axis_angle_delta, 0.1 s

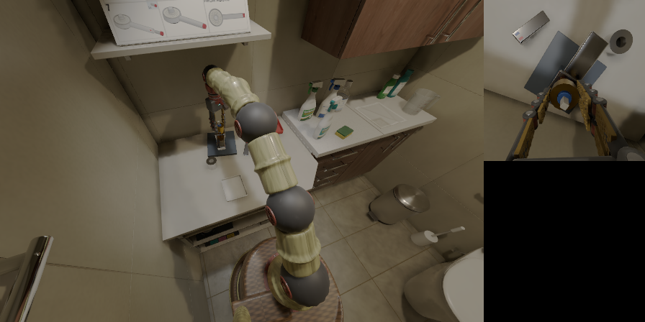R 777 150 151, 0 0 -100, -53 85 0, 49. Base. Camera 53 177 752, 60 -13 -79, -21 -98 0

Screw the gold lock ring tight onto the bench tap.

position: 0.0 0.0 0.0; rotation: -0.62 0.58 0.53 0.1; gripper: 5.9
base: 0.0 0.0 0.0
